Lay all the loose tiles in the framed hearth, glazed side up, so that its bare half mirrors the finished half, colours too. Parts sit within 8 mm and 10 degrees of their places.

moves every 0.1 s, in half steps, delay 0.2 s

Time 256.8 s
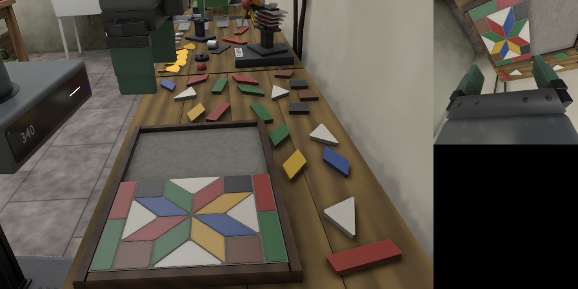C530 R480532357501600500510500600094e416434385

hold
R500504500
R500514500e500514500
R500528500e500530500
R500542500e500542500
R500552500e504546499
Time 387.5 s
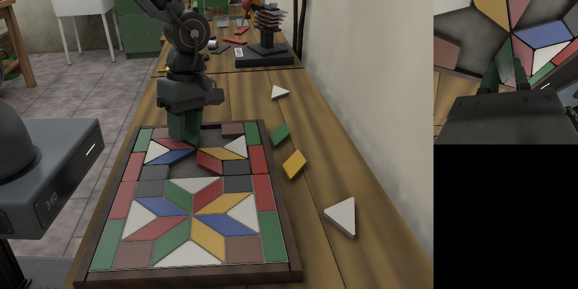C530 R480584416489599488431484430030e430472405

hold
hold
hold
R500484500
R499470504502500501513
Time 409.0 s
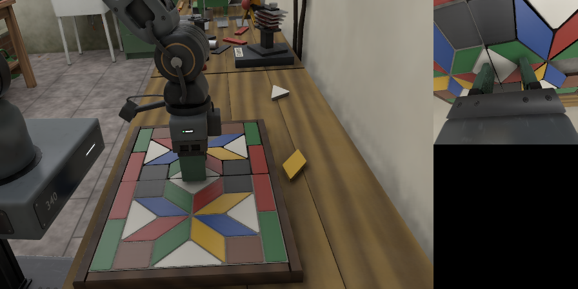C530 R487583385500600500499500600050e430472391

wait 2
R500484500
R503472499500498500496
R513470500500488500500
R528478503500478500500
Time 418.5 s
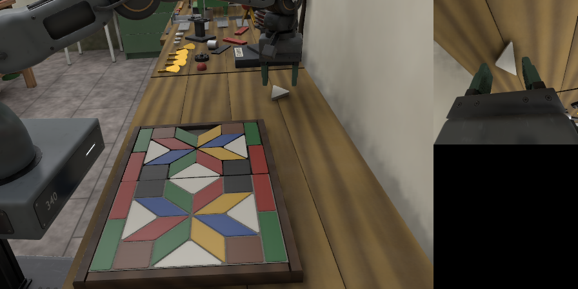C530 R535581471500600500402500518058e461519431

hold
R502510501
R502522501503500499488
R502526501
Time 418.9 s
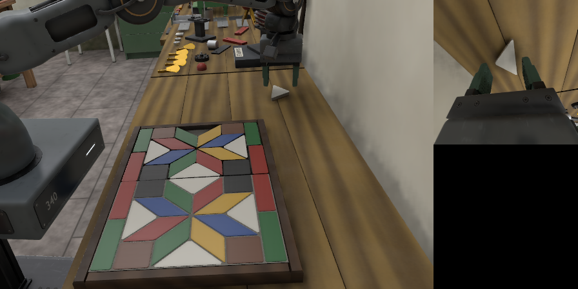C530 R535581472501600500402501518058e461519431

R500520500500502500500
R499512502
hold
R500500500
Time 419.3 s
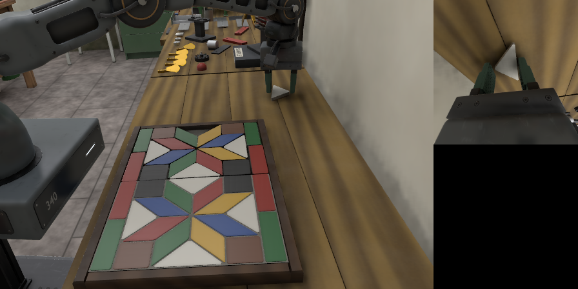C530 R535586472501600500402501519046e462521431

R501500498500500500489
hold
hold
hold
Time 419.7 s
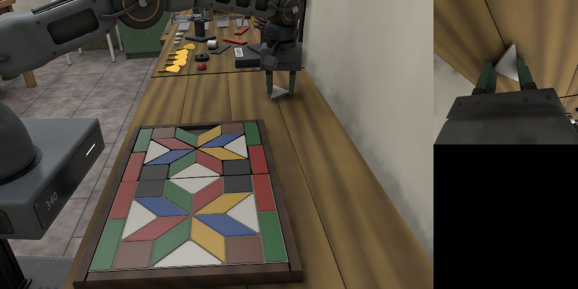C530 R535586472501600500402501519041e462521431

R500496500500498500493
R500480500500498500504
R498464499500502500500
R492454493500510500500
R491468490500510500500
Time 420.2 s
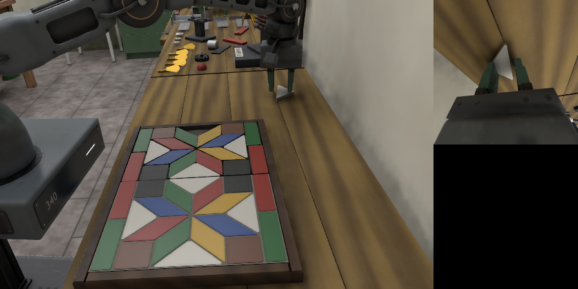C530 R535582472501600500402501519034e461520431

hold
hold
hold
R516508503500496500523
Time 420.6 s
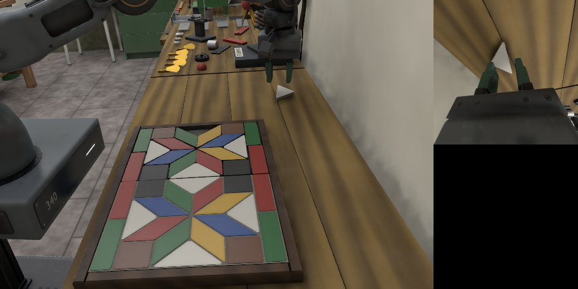C530 R534578471501600500403501523035e460515430

R530518506500490500500
R522518503
hold
hold
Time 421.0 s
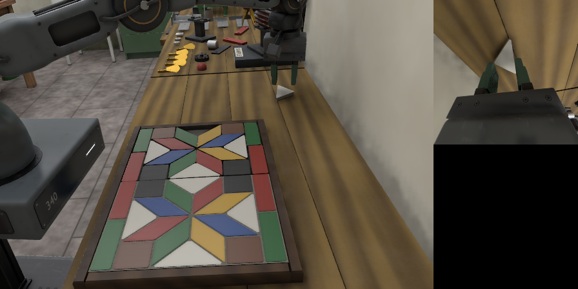C530 R538581471501600500402500519042e463525431

hold
hold
hold
R502512501
R502524501500498500488
